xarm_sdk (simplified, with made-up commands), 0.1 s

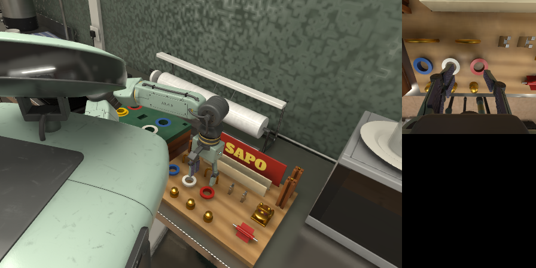R 461 -238 93, 0 1 -100, -46 -89 0, 63. Base. Camera -147 -266 704, 80 7 -59, 16 -98 11
arm.set_servo_cartesian([461.3, -237.8, 93.4, -179.8, 0.3, -27.7])
arm.set_gripper_position(443)
base.move(0.0, 0.0, 0.0)

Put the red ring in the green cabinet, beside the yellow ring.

arm.set_servo_cartesian([447.4, -257.6, 74.4, -180.2, 0.3, -27.9])
